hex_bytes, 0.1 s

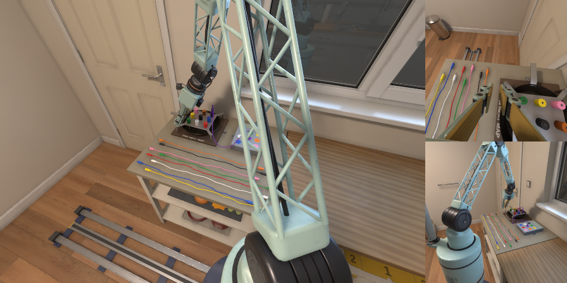R -187 618 784, -45 89 10, 36 7 93, 21. Base. Camera 1560, 0 71 71, 100 0 0

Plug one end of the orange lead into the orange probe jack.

7F07A786B7E285C7F9E1D800800800
